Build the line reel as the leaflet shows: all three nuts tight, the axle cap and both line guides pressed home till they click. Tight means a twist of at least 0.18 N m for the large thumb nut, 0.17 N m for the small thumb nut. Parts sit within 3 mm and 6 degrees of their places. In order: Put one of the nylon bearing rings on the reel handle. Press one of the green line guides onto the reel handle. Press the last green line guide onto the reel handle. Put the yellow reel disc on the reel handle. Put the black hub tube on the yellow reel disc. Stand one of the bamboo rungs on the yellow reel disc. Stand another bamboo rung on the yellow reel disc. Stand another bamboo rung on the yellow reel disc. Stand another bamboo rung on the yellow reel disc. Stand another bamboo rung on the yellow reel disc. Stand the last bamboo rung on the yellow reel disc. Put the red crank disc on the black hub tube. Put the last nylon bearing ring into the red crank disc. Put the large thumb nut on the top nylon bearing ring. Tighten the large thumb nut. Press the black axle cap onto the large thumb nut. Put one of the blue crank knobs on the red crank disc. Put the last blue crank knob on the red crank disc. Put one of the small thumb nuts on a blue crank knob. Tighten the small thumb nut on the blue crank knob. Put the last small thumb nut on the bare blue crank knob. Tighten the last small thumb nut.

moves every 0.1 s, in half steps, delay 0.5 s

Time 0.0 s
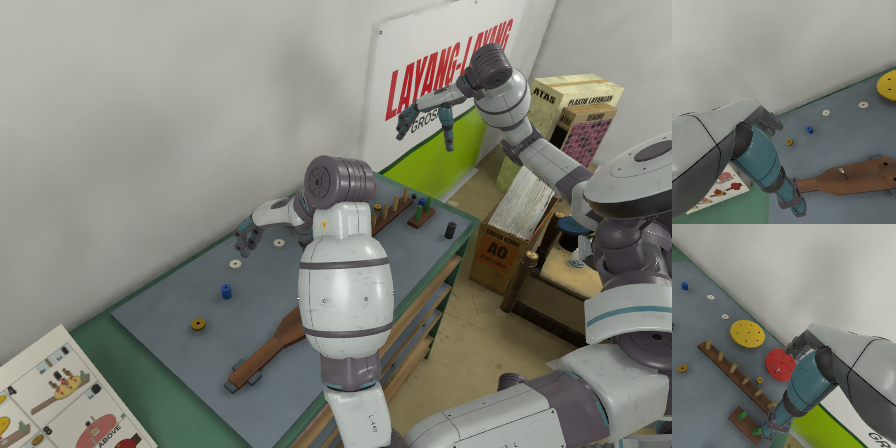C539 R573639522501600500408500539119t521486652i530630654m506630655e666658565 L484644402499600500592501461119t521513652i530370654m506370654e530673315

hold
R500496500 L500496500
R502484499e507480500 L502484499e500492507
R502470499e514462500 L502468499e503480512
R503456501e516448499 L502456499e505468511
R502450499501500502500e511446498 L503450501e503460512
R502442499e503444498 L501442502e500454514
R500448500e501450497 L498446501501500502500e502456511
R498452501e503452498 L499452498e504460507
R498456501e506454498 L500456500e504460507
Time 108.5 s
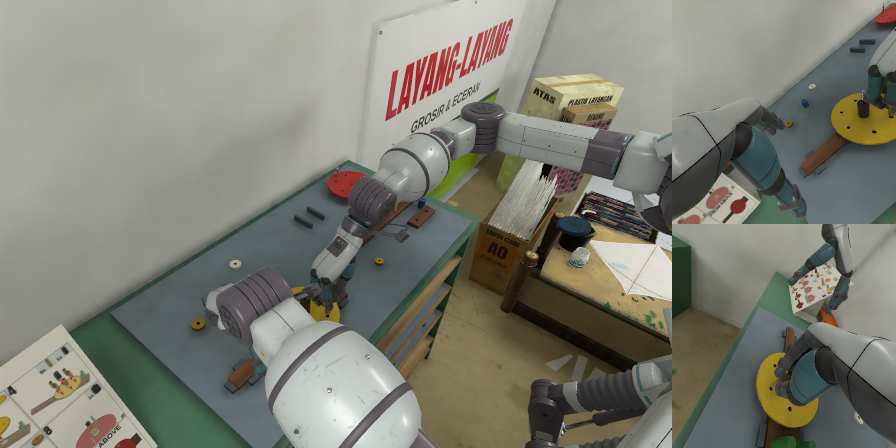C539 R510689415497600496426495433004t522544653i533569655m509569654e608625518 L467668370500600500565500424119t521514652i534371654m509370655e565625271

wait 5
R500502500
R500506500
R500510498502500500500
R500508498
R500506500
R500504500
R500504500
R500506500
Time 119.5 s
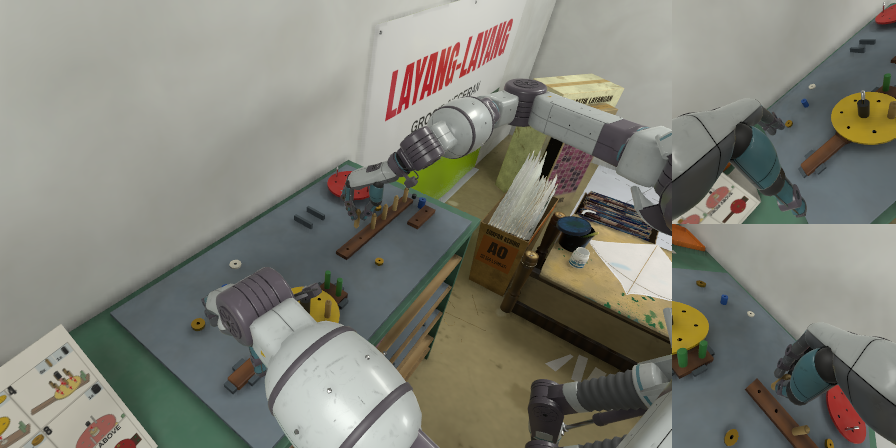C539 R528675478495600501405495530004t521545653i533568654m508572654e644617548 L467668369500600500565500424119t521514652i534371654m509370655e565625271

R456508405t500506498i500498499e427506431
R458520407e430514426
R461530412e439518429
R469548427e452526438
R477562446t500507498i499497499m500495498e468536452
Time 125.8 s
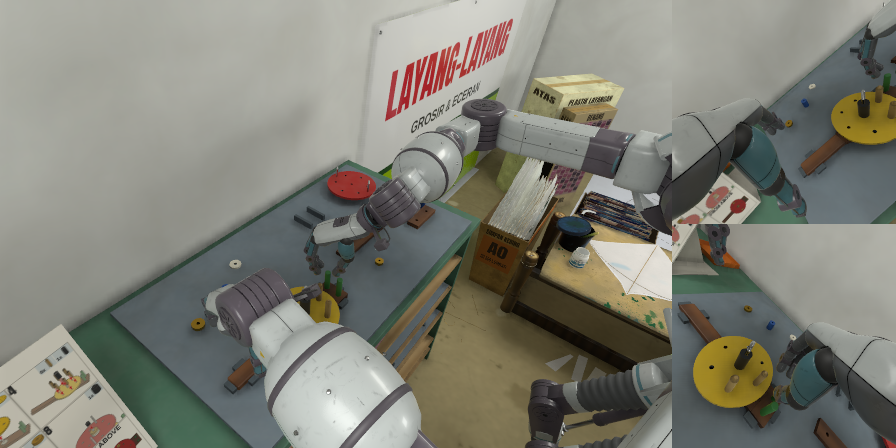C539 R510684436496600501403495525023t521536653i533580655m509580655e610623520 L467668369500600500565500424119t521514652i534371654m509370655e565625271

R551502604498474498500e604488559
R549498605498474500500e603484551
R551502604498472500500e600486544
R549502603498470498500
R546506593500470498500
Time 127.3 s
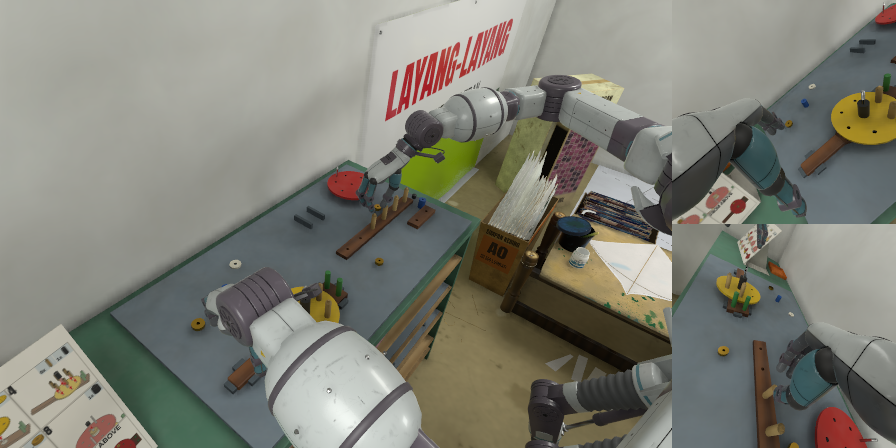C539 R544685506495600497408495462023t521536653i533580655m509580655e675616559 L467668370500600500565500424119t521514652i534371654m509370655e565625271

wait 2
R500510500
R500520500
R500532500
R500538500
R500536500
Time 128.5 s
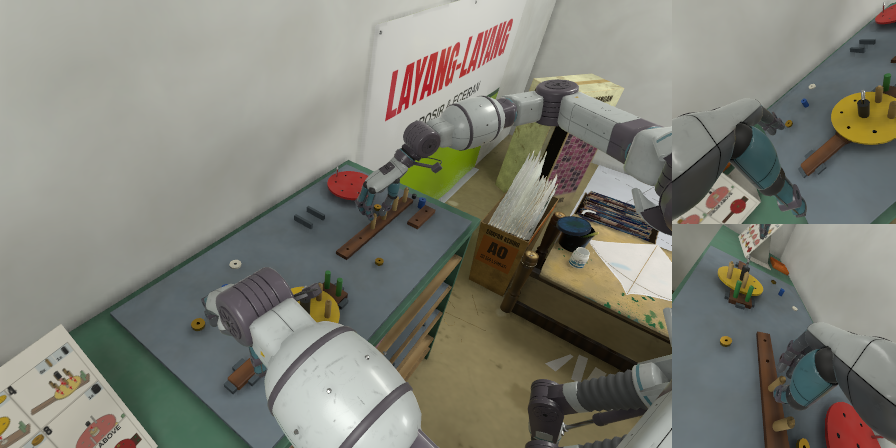C539 R544694507496600498408495462023t521536653i533580655m509580655e674619559 L467668370500600500565500424119t521514652i534371654m509370655e565625271

Rt500506500i500495500m500495500
Ri500495500m500495500
Rt500505500i500495500m500495500
Rt500505500i500495500m500495500
Rt500505500i500495500m500495500
Rt500503500i500494500m500495500
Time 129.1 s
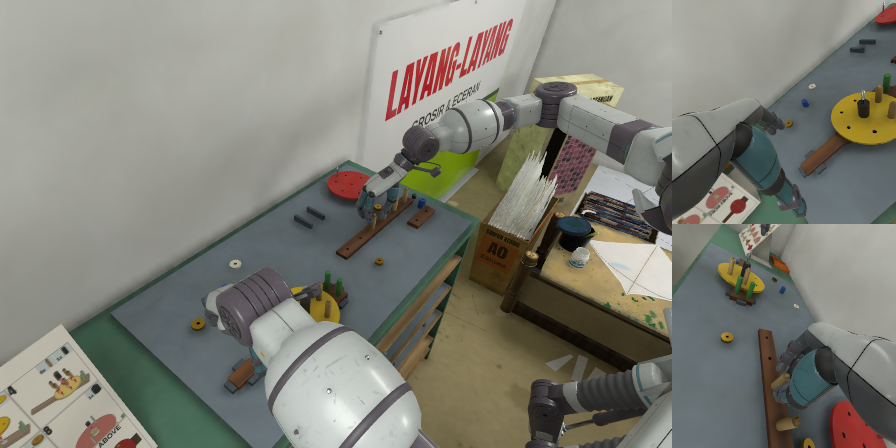C539 R544697507496600498408495462022t521537653i533579655m509579655e674621559 L467668370500600500565500424119t521514652i534371654m509370655e565625271

Rt500503499i500498499m500499499
Rt501507497i499498498m500498498
Rt501511496i499498498m500497497
Ri499496499
Rt501508498
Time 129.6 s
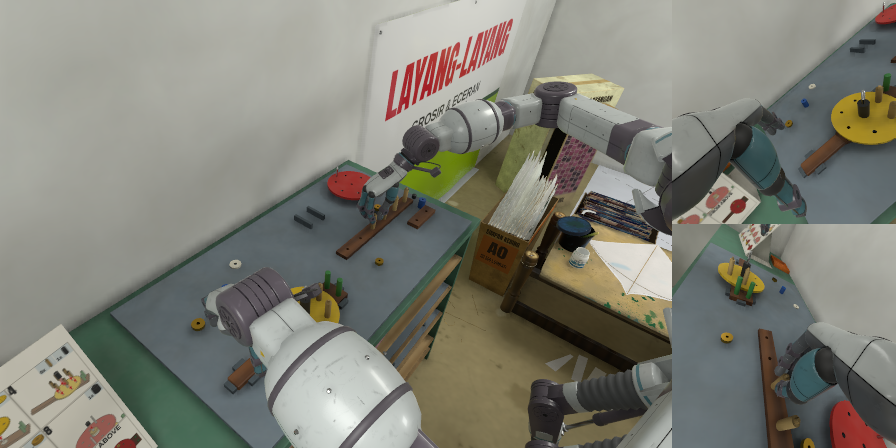C539 R544697507496600498408495462007t521544654i534572655m509572655e674621559 L467668370500600500565500424119t521514652i534371654m509370655e565625271

hold
hold
hold
hold
R500484500
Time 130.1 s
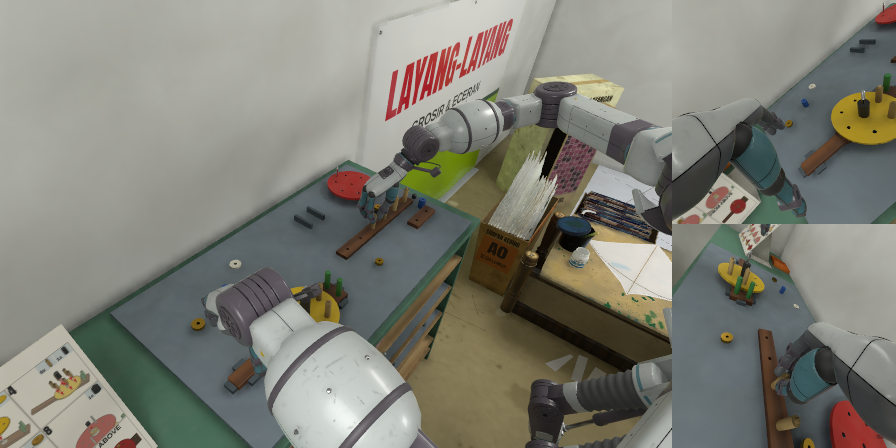C539 R544697507496600498408495462004t522547653i534571654m509571654e674621559 L467668370500600500565500424119t521514652i534371654m509370655e565625271

R498466498e500482502
R488454481e488476500
R475454461
R456460437
R444474420
R439486413e414494473
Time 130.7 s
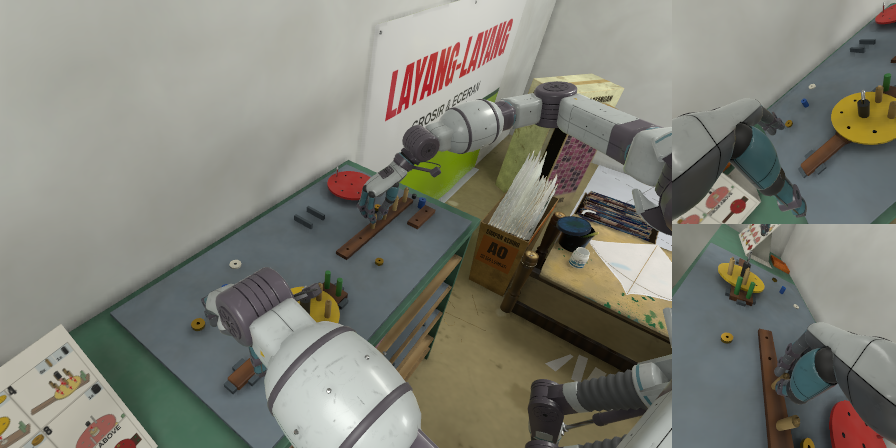C539 R544696507496600498408495462004t522546653i534571655m509571654e674621559 L467668370500600500565500424119t521514652i534371654m509370655e565625271

R438492411e413494469
R438496411e415500464
R440500411e416504460
R438500411e414502454
R438500411
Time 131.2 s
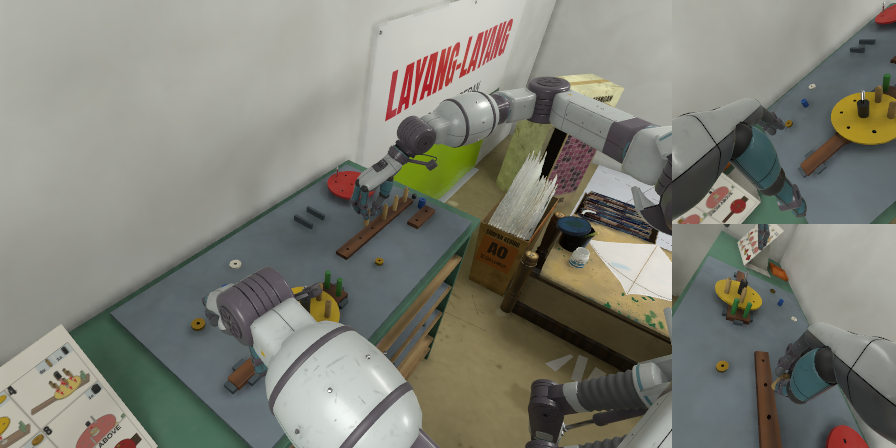C539 R536685494496600497408495462004t522546653i534571655m509571654e663617556 L467668370500600500565500424119t521514652i534371654m509370655e565625271

R438500411
R438500411e420506444
R438500411e422500439
R440500411e425502435
R440502411e429506432
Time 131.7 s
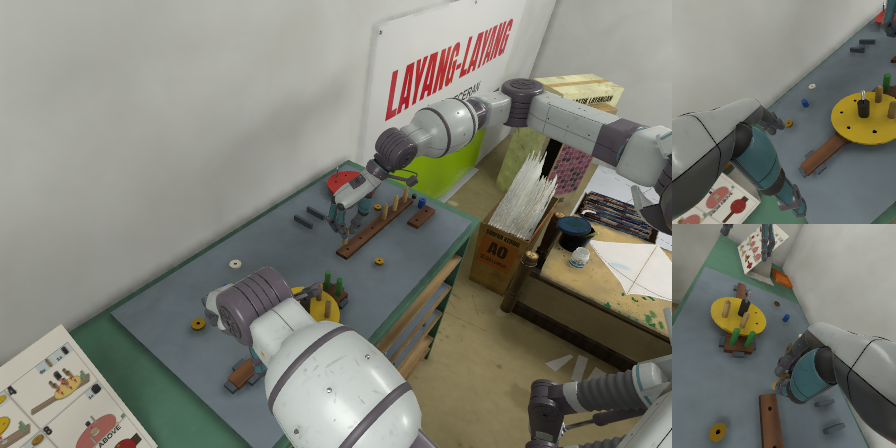C539 R520685471497600497408496462004t522546653i534571655m509571654e640617546 L467668370500600500565500424119t521514652i534371654m509370655e565625271

R441506415e433508430
R451512428e444510437
R461512444
R478520469
R493522489
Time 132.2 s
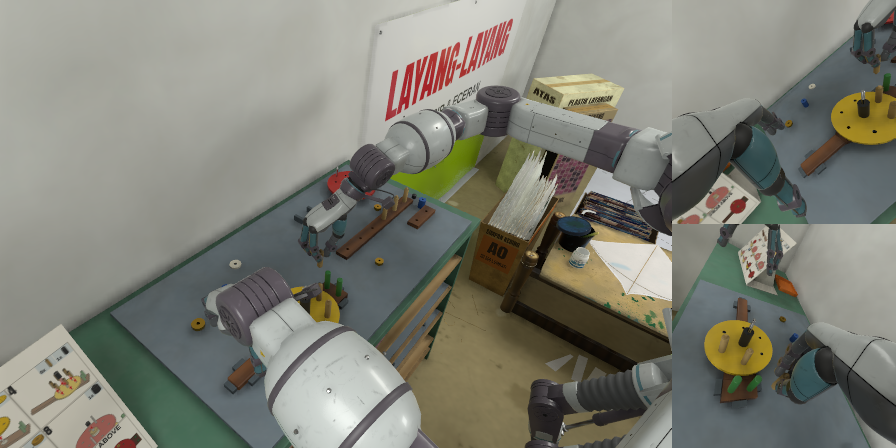C539 R503685447497600497408496462004t522546653i534571655m509571654e618618529 L467668370500600500565500424119t521514652i534371654m509370655e565625271

R500514500
R500504500500500502500
hold
R500500500
hold
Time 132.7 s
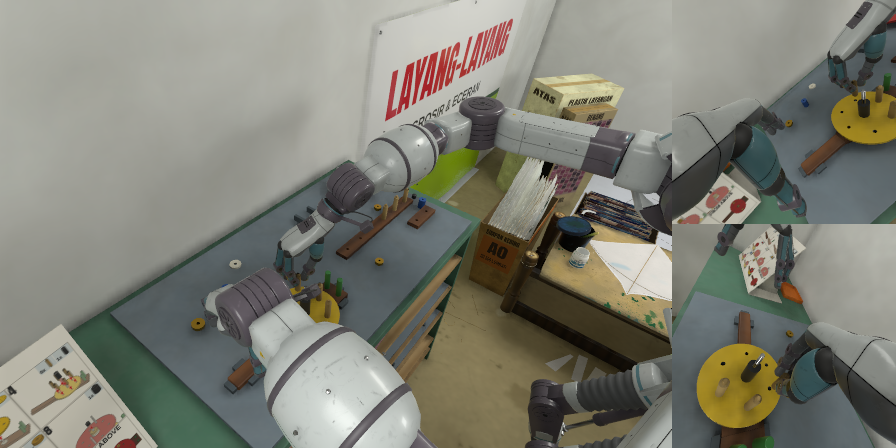C539 R491688429497600497408496462004t522546653i534571655m509571654e605621514 L467668369500600500565500424119t521514652i534371654m509370655e565625271

hold
hold
hold
hold
hold
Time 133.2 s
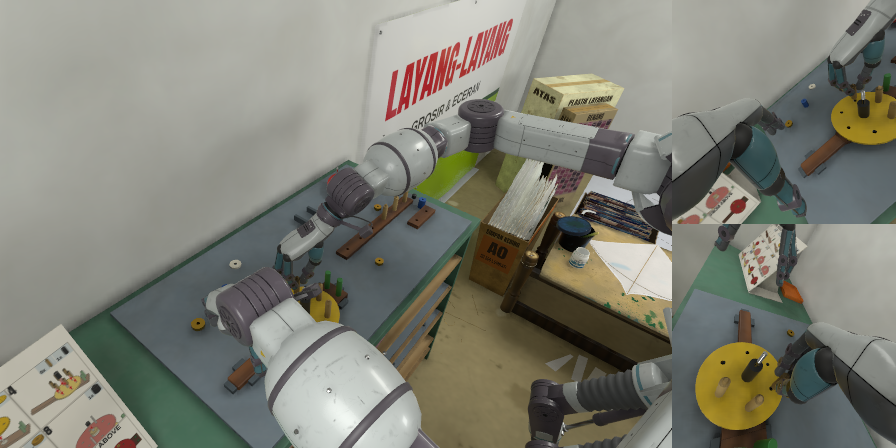C539 R491690429496600498408495462004t522546653i534571655m509571654e605622514 L467668370500600500565500424119t521514652i534371654m509370655e565625271

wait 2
R500502500
R500506500496500499500
R500510500494500499500
R500508502t500507498i499495498m500497500
R502506500
R502504500
R500506500
R500508500
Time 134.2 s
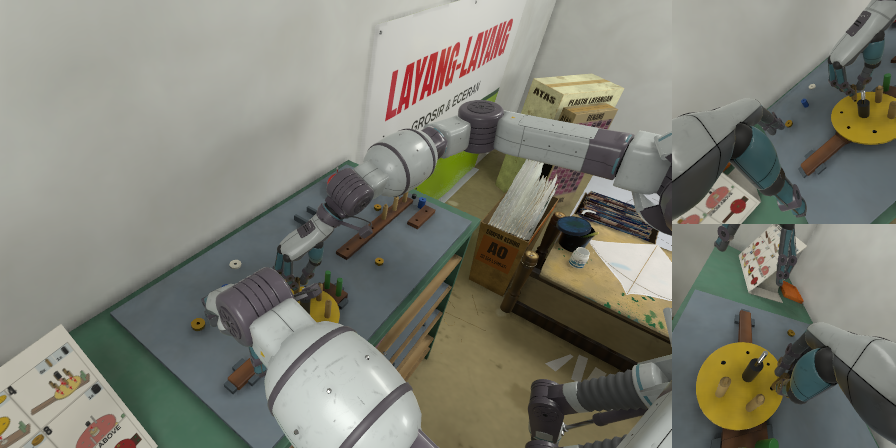C539 R491690429496600496408495462004t522546653i534571655m509571654e605622514 L467668369500600500565500424119t521514652i534371654m509370655e565625271

R500510500
R500508500
hold
hold
hold
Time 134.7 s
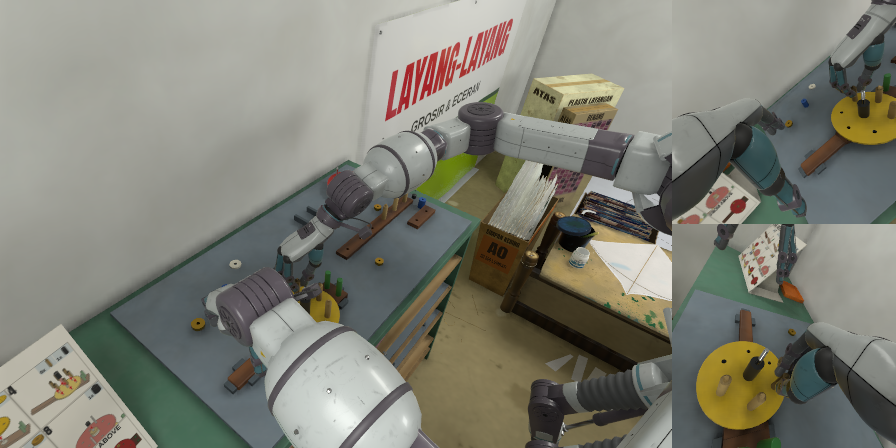C539 R491692429496600495408495462004t521546653i534571654m509571655e605624515 L467668370500600500565500424119t521514652i534371654m509370655e565625271

Rt500506498i499497498
Rt500502500i500499500m500499500
Rt500499500i500501500m500501500
hold
Rt500499500i500501500m500501500
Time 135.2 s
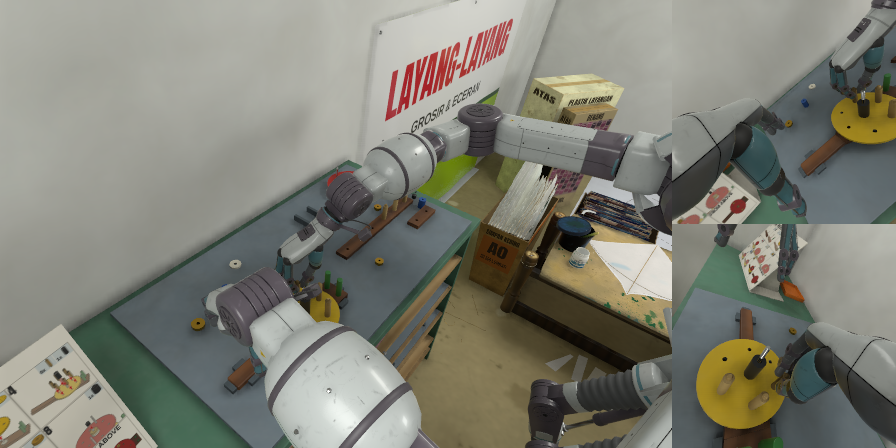C539 R491693429496600495408495462004t521546653i534571654m509571655e605625514 L467668370500600500565500424119t521514652i534371654m509370655e565625271

Rt500499500i500501500m500502500
Rt500497500i500503500m500504500
R500500500t500493500i500507500m500508500
Rt500492500i500508500
Ri500505500
Rt500498500
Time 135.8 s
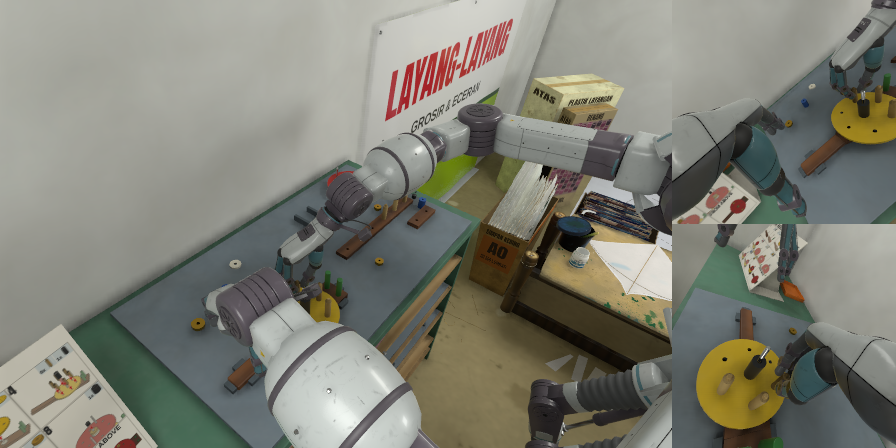C539 R491693429496600495408495462007t521544653i534572655m509572655e605625514 L467668370500600500565500424119t521514652i534371654m509370655e565625271

Rm500500499
hold
hold
hold
hold
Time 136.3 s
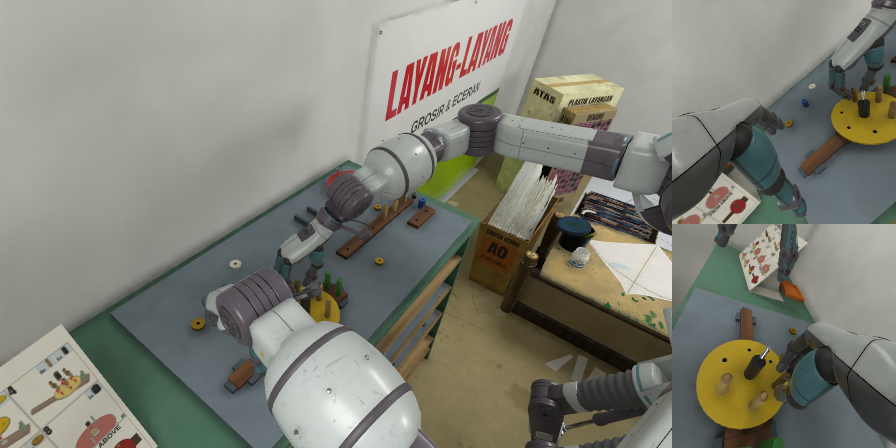C539 R491693429496600495408495462023t521537653i534580655m509580655e605625514 L467668370500600500565500424119t521514652i534371654m509370655e565625271

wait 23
R500482500
R502466502e501476506
R510458513
R519464526
R525472537500506500500
R527482541500510498500
R532490548500520498500
R539492556500532498500e540486543
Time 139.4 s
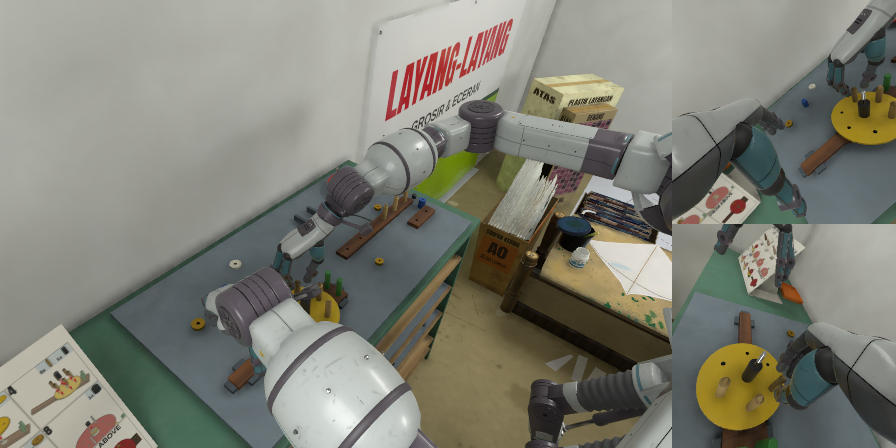C539 R492688430496600495408495462023t521536653i534580655m509580654e605622515 L467668370500600500565500424119t521514652i534371654m509370655e565625271

R551496568502536500500e548488548
R558496579502538500500e557490553
R561498587502538500500e561496553
R564500589502536498500e565496552
R564500591502536498500e567494550
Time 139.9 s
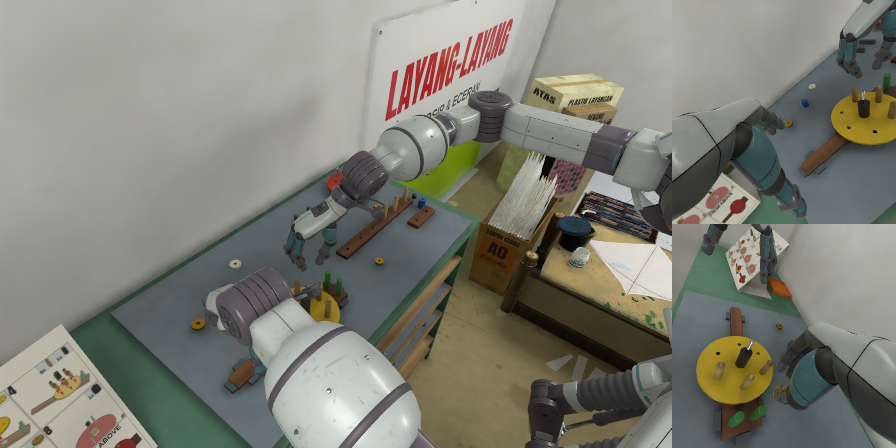C539 R499683441496600495404495473023t521537653i534580655m509580654e613619524 L467668370500600500565500424119t521514652i534371654m509370655e565625271

R564500591502536498500e566494546
R564502591502536498500e568500542
R564500591502536498500e567500538
R566500590502536498500e565496534
R566502590504536498500e565496532
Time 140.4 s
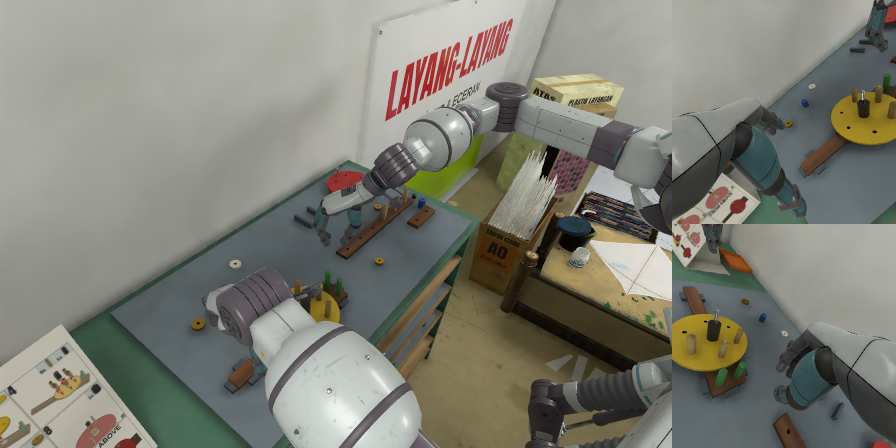C539 R515682463495600498400495507023t521537653i534580655m509580654e628617538 L467668370500600500565500424119t521514652i534371654m509370655e565625271

R564502591504536498500e564498528
R562502589501536496500e562498524
R557504582501538496500e551496520
R551504572502538498500e538496513
R540504558504532498500
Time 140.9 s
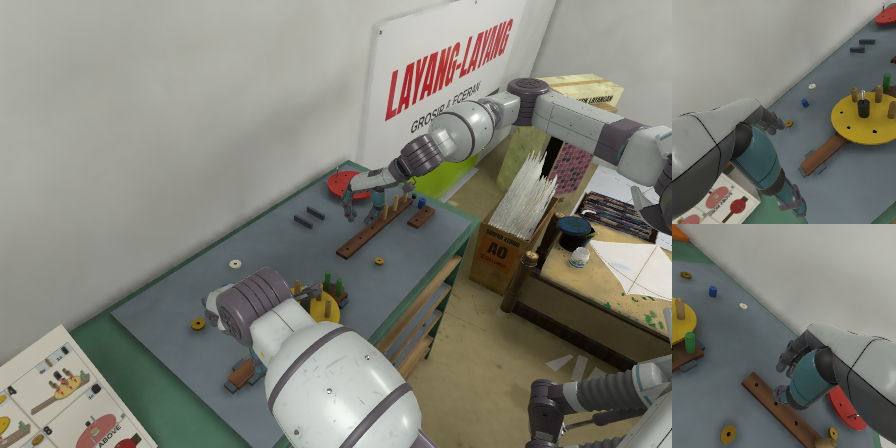C539 R532682487495600500408495539023t521537653i534580655m509580654e647617549 L467668370500600500565500424119t521514652i534371654m509370655e565625271

R530506545502524498500
R529510541502514498500
R530514543
R522518531
R510522513e515500504
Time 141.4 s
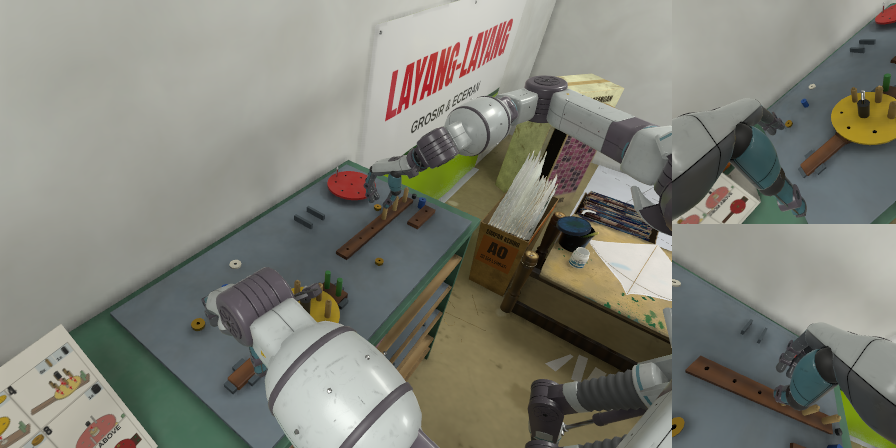C539 R547682509496600502426495568023t521537653i534580655m509580654e663616556 L467668370500600500565500424119t521514652i534371654m509370655e565625271

R502516502
hold
hold
hold
hold
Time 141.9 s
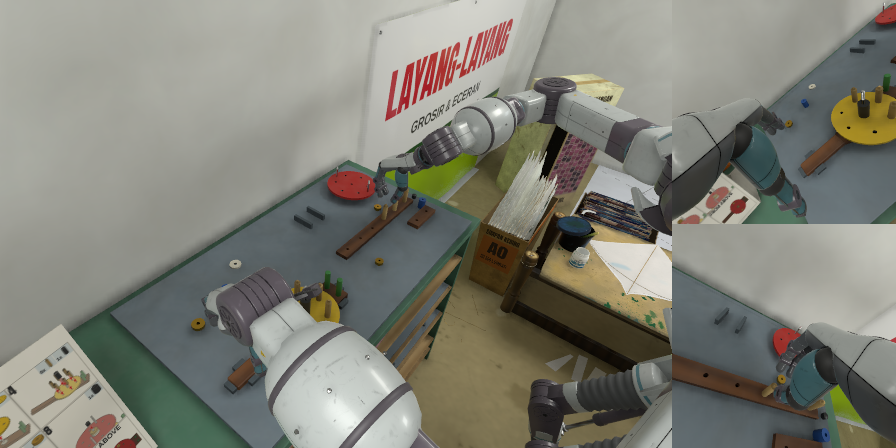C539 R554686518497600503433495574023t521537653i534580655m509580654e671618558 L467668370500600500565500424119t521514652i534371654m509370655e565625271

hold
hold
R498510502
R498522502
R500534502
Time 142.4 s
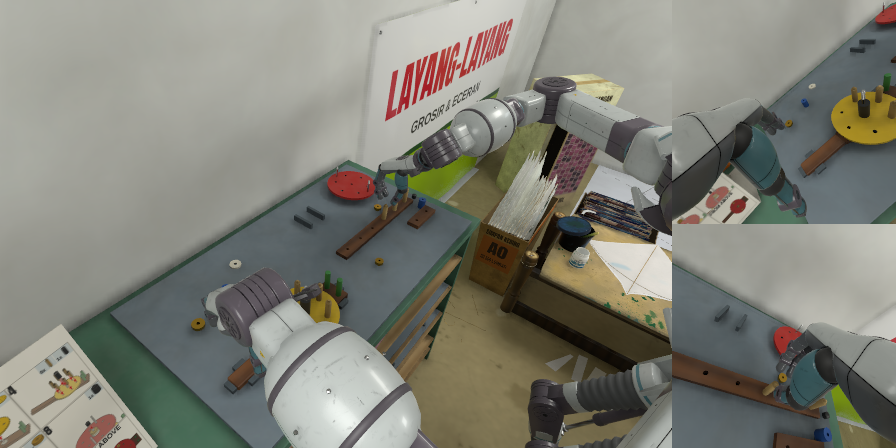C539 R554687518497600504432495574023t521537653i534580655m509580654e671617558 L467668370500600500565500424119t521514652i534371654m509370655e565625271

R500538502
R500536502
R500528502
R500516500
hold
hold
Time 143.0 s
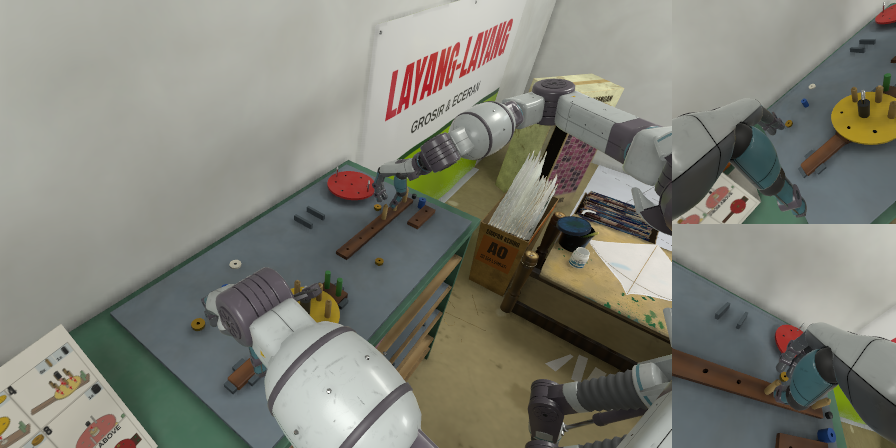C539 R554691519497600504432495574023t521537653i534580655m509580654e671619558 L467668370500600500565500424119t521514652i534371654m509370655e565625271

Rt500502500i500498500m500499500
Rt500506500i500495500m500496500
hold
Rt500505500i500495500m500496500
Rt500505500i500495500m500496500
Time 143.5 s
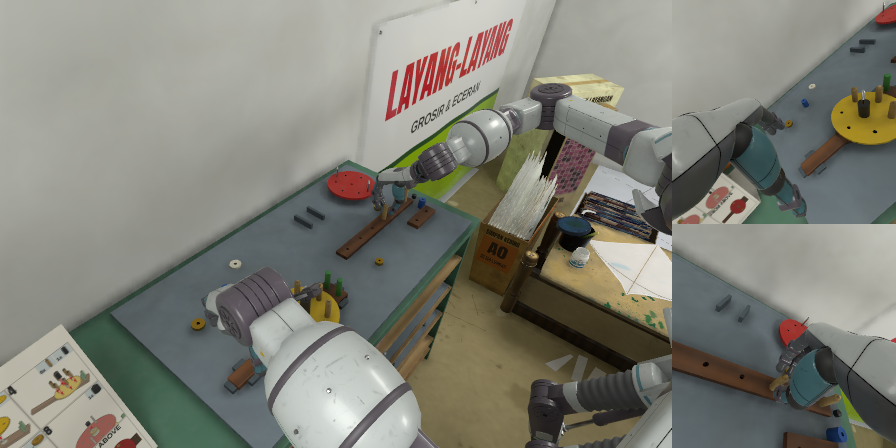C539 R554697519497600504432495574023t521537653i534580655m509580654e671622558 L467668370500600500565500424119t521514652i534371654m509370655e565625271

Rt500505500i500495500m500496500
Rt500505500i500495500m500495500
Rt500500499i499500500m500495501
Rm500495500
Rt501505498i499497499m500500499
Rt501510498i499494499m500500499
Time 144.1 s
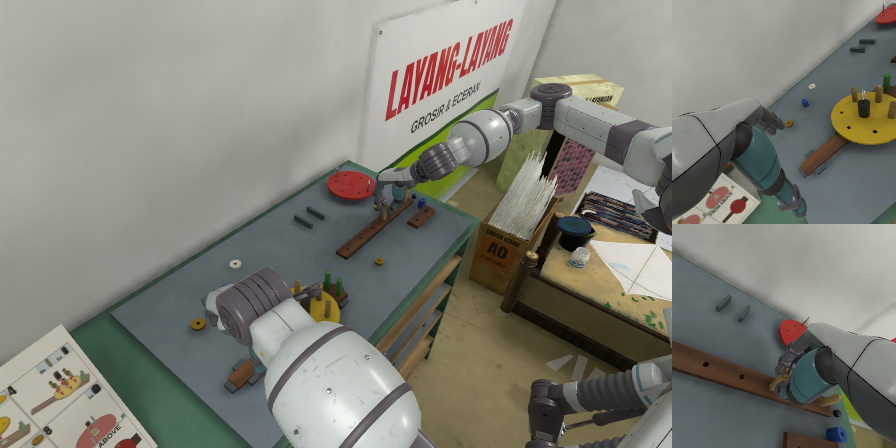C539 R554697519497600504432495574011t521543653i534574655m509575654e671622558 L467668370500600500565500424119t521514652i534371654m509370655e565625271

hold
Rm499498499
Rt501507498
Ri499494498
hold
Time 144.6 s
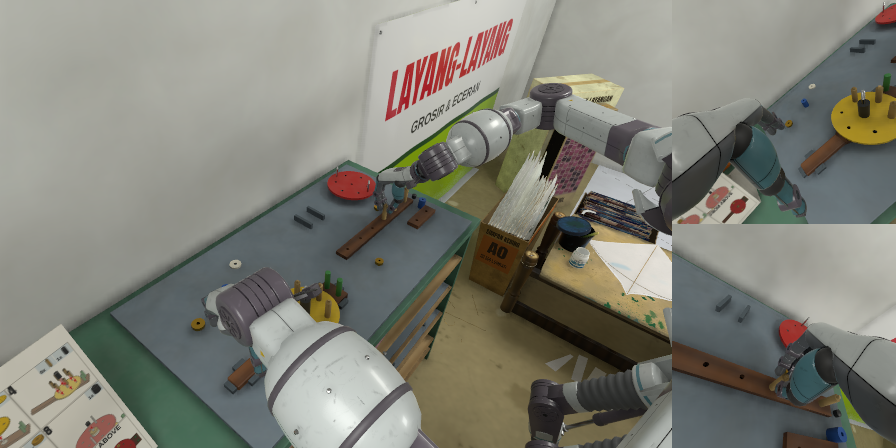C539 R554697519497600504432495574007t521544653i533572655m509570655e671622558 L467668370500600500565500424119t521514652i534371654m509370655e565625271

hold
Rt501507498m500497498
hold
hold
Rt502508498
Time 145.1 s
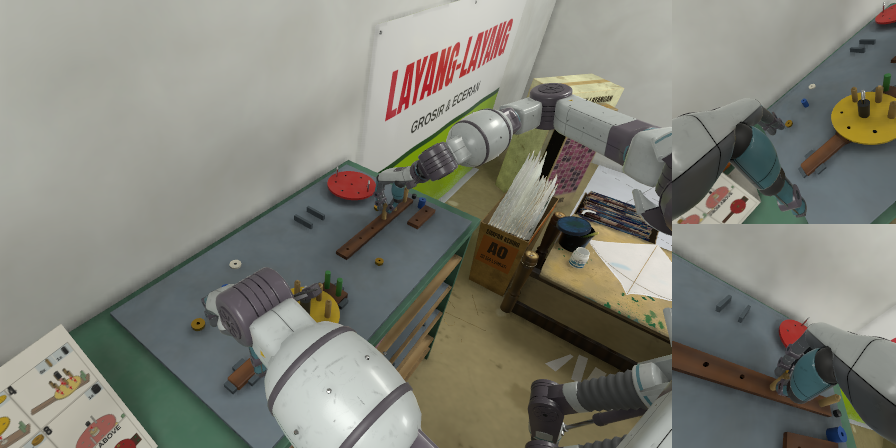C539 R554697519497600504432495574004t520547653i534571656m509571654e671622558 L467668370500600500565500424119t521514652i534371654m509370655e565625271

hold
R500488500 L501498492
R500472500i499494498e500482502 L503498477
R497444494e498472502 L507496459
R492418487t501509498e492466501 L509494442
R480408470e469466494 L507496441
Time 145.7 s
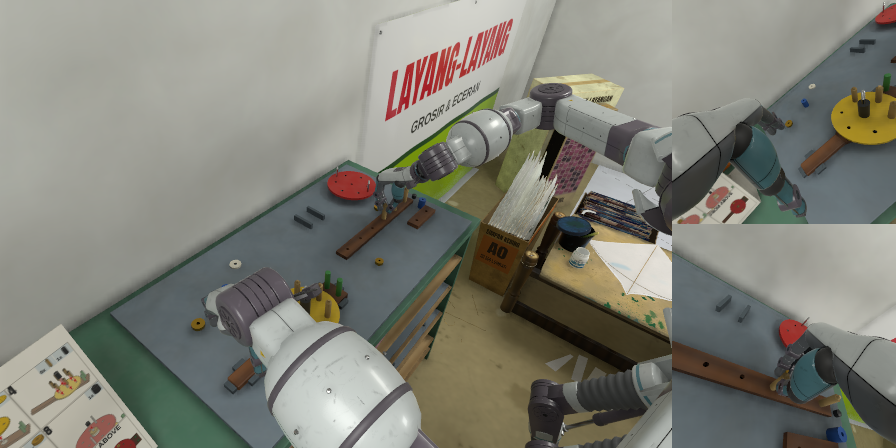C539 R554697519497600504432495574004t520547653i534571655m509571654e671622558 L467668370500600500565500424119t521514652i534371654m509370655e565625271

R465414450m500497499e446468487 L507506457
R449432432t502509497e420476476 L503508477
R437452419e405482468 L499506492
R434476412e398490458
R434488410e397496452
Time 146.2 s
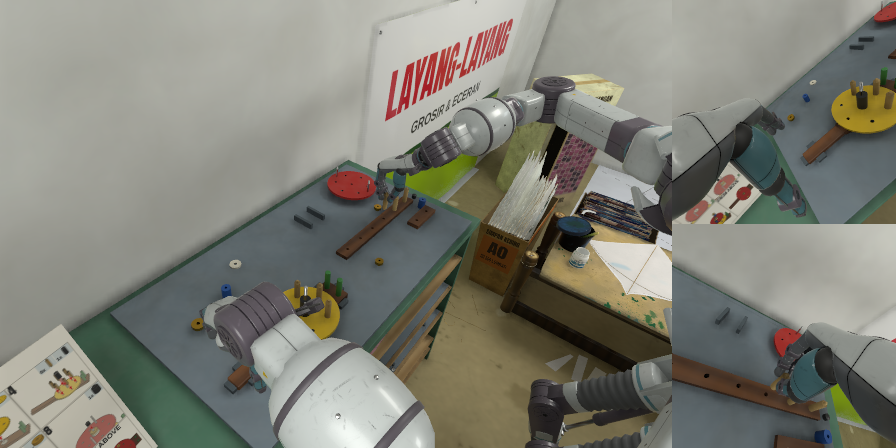C539 R553683517497600504433495574004t520547653i534571655m509571654e670617558 L468667360499600500565501424119t521514652i534371654m509370655e569624266

R436494407e398500446
R436502407e402504442
R432498406e405500437
R434502408e409502433
R436500407e415504430
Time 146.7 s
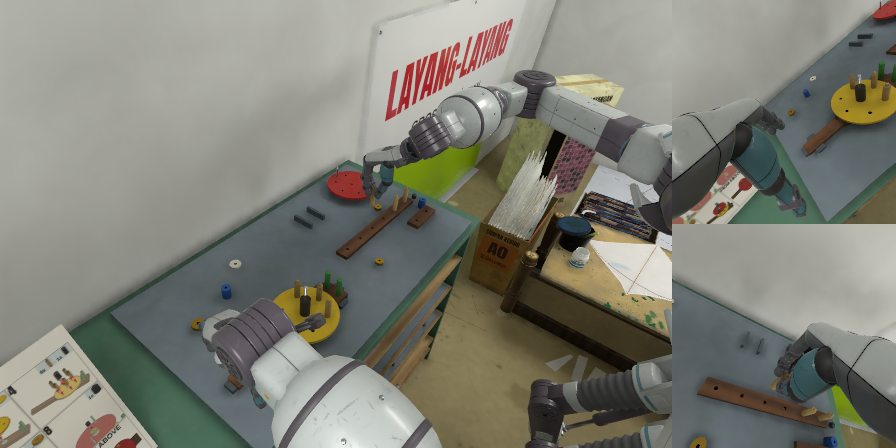C539 R538669497497600504432496574003t520547653i534571655m509571654e650611551 L469668356500600500565500424119t521514652i534371654m509370655e572623263

R434498408e420502427
R434500408e422502421
R434500408e425502417 L500500500
R434500408e431502414
R436500407e434502410
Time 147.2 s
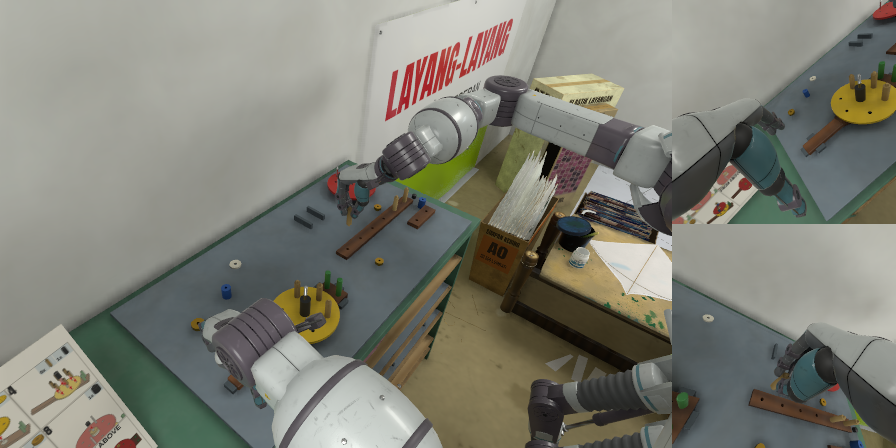C539 R521670472498600503433496574003t520547653i534571655m509571654e624612535 L469668356500600500565500424119t521514652i534371654m509370655e572623263

R436504407e440504407
R436508407e443506402
R436518409e449510402
R439534415t502508497i498493497e455518401
R447554428e467530413
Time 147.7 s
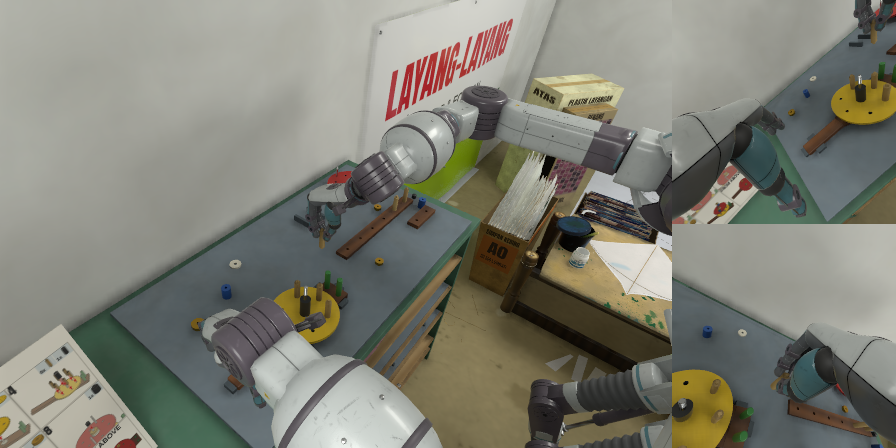C539 R503669448498600504433496574003t520547653i534571655m509571654e603612513 L469668356500600500565500424119t521514652i534371654m509370655e572623263

R461572446e477540430
R478576471e489542457
R491560489e498532482
R498536500
hold
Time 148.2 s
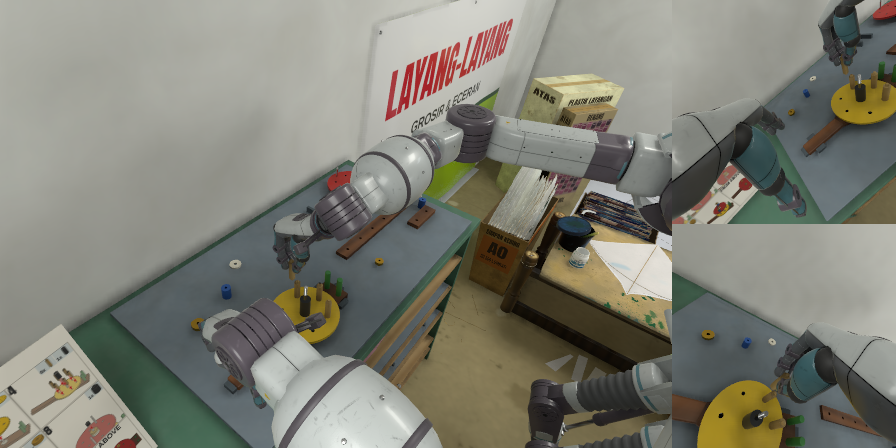C539 R487675424499600504433496574003t520547653i534570655m509571654e588614486 L469668355500600500565500424119t521514652i534371654m509370655e572623263

hold
hold
hold
hold
hold
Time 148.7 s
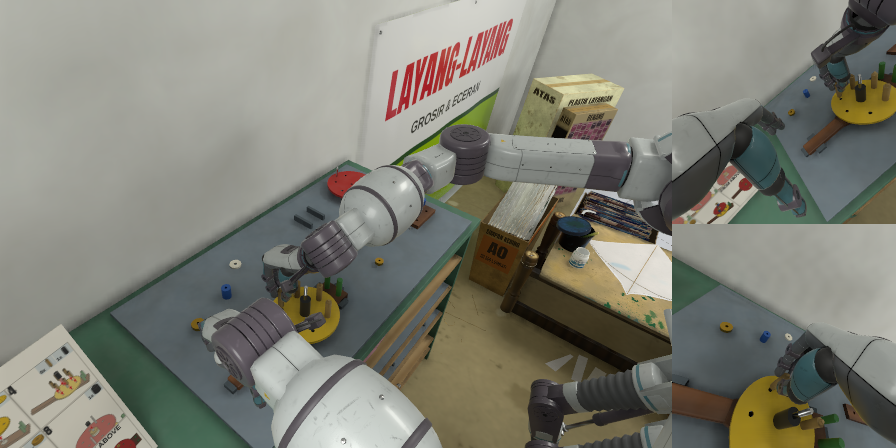C539 R482690418498600504433496574003t520547653i534570655m509571654e585623475 L469668356500600500565500424119t521514652i534371654m509370655e572623263

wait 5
R500502500
R500508498
R502510498498500498500
R502508498
R500506500
hold
R500504500
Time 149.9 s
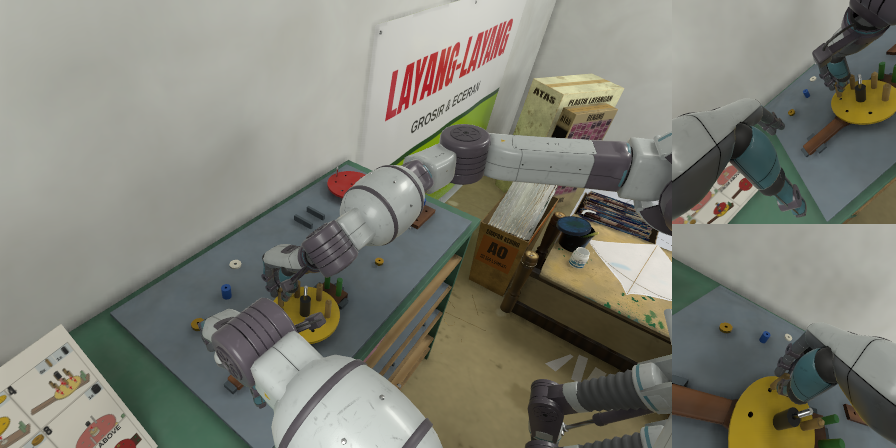C539 R482690418497600504432496574003t520547653i534570655m509571654e585623476 L469668356500600500565500424119t521514652i534371654m509370655e572623263

R500508500
R500510500
R500506500
R500502500
hold
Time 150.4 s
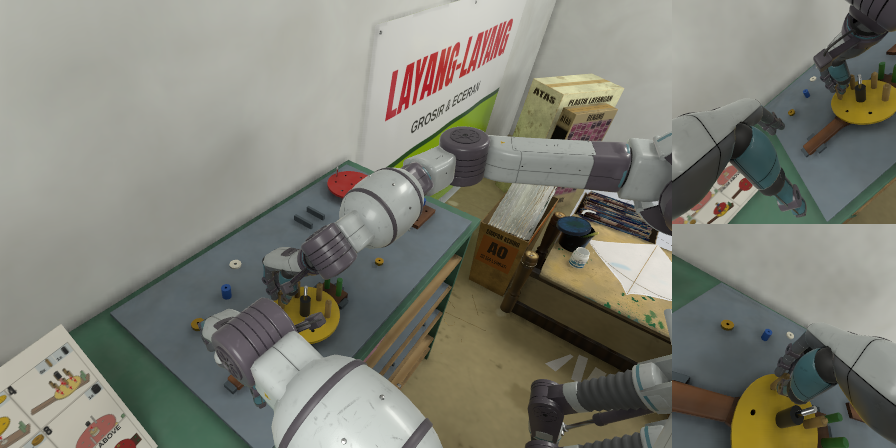C539 R483692417498600503432497574003t520547653i534570655m509571654e586624475 L469668356500600500565500424119t521514652i534371654m509370655e572623263

hold
hold
Rt501505499i499496499m500498499
Rt500501500i500499500m500499500
Rt500499500i500501500m500501500
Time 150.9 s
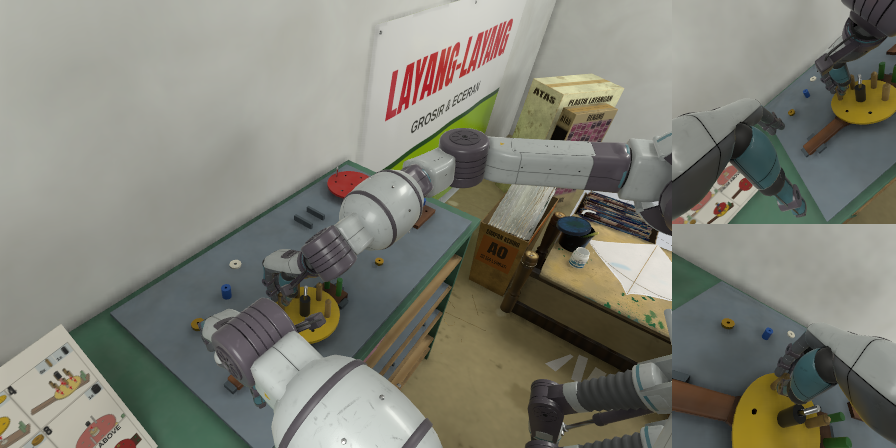C539 R483693417498600503432497574003t520547653i534570655m509571654e586625475 L469668356500600500565500424119t521514652i534371654m509370655e572623263

hold
Rt500499500i500501500m500502500
Ri500501500
Rt500496500i500504500m500505500
Rt501491499i500509499m500509500
Rt501491500
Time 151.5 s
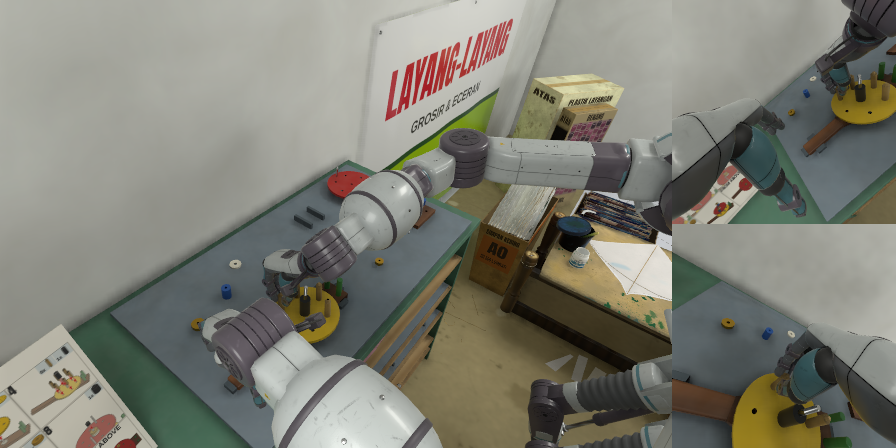C539 R483693417498600503432497574005t520545653i534571655m509571654e586625475 L469668356500600500565500424119t521514652i534371654m509370655e572623263

Rt501495500i500505500m500504500
Ri500501501m500500501
hold
hold
hold
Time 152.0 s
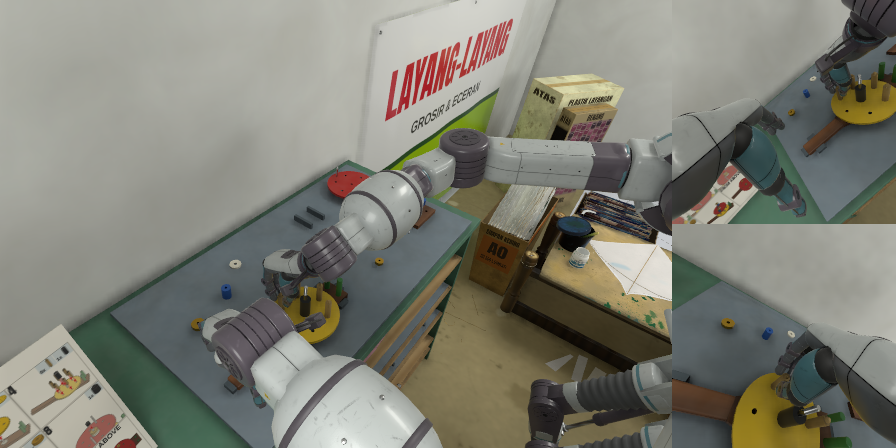C539 R483693417498600503432497574014t520541653i534576655m509577654e586625475 L469668356500600500565500424119t521514652i534371654m509370655e572623263

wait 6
R500482500
R502464502
R507442511e503466520
R517436524500498500500e509462539
R534446548500494500500e523468572
R551472572500490498500e539482600
